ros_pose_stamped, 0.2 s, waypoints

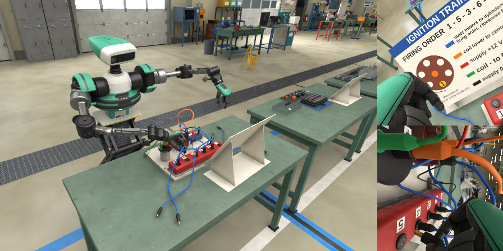R 559 137 147, 66 40 -63, -51 86 1, 1, tips 21 37 123, 16 60 125, 7 45 62, -10 43 56, -21 42 51. L 509 474 311, 0 -1 -100, -99 -15 0, 16, tips 15 -25 124, 15 -68 125, 7 -44 74, -10 -41 66, -21 -39 60. Base. Camera 1429 -570 917, -67 56 -48, 63 78 4
right_pose: {position: {x: 0.5592, y: 0.1365, z: 0.1470}, orientation: {x: -0.238, y: 0.872, z: 0.118, w: 0.411}}
right_gripper: {position: 0.0005}
right_thumb: {thumb_x: 0.0213, thumb_y: 0.0371, thumb_z: 0.1234}
right_index: {index_x: 0.0156, index_y: 0.0603, index_z: 0.1246}
right_middle: {middle_x: 0.0067, middle_y: 0.0450, middle_z: 0.0624}
right_ring: {ring_x: -0.0098, ring_y: 0.0434, ring_z: 0.0558}
right_little: {little_x: -0.0215, little_y: 0.0420, little_z: 0.0509}
left_pose: {position: {x: 0.5088, y: 0.4738, z: 0.3112}, orientation: {x: 0.757, y: -0.654, z: 0.004, w: 0.004}}
left_gripper: {position: 0.0160}
left_thumb: {thumb_x: 0.0154, thumb_y: -0.0250, thumb_z: 0.1239}
left_index: {index_x: 0.0154, index_y: -0.0684, index_z: 0.1253}
left_middle: {middle_x: 0.0066, middle_y: -0.0436, middle_z: 0.0740}
left_ring: {ring_x: -0.0096, ring_y: -0.0406, ring_z: 0.0661}
left_little: {little_x: -0.0215, little_y: -0.0393, little_z: 0.0595}
base: {forward: 0.0000, left: 0.0000, turn_left: 0.000}

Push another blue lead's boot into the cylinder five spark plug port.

right_pose: {position: {x: 0.5752, y: 0.1461, z: 0.1396}, orientation: {x: -0.235, y: 0.873, z: 0.116, w: 0.411}}
right_gripper: {position: 0.0000}
right_thumb: {thumb_x: 0.0183, thumb_y: 0.0681, thumb_z: 0.1075}
right_index: {index_x: 0.0226, index_y: 0.0272, index_z: 0.1066}
right_middle: {middle_x: 0.0068, middle_y: 0.0452, middle_z: 0.0633}
right_ring: {ring_x: -0.0099, ring_y: 0.0435, ring_z: 0.0554}
right_little: {little_x: -0.0212, little_y: 0.0414, little_z: 0.0512}
left_pose: {position: {x: 0.5085, y: 0.4731, z: 0.3116}, orientation: {x: 0.757, y: -0.654, z: 0.004, w: 0.004}}
left_gripper: {position: 0.0159}
left_index: {index_x: 0.0153, index_y: -0.0685, index_z: 0.1253}
left_middle: {middle_x: 0.0066, middle_y: -0.0437, middle_z: 0.0739}
left_ring: {ring_x: -0.0096, ring_y: -0.0406, ring_z: 0.0656}
left_little: {little_x: -0.0214, little_y: -0.0394, little_z: 0.0590}
base: {forward: 0.0000, left: -0.0001, turn_left: 0.000}
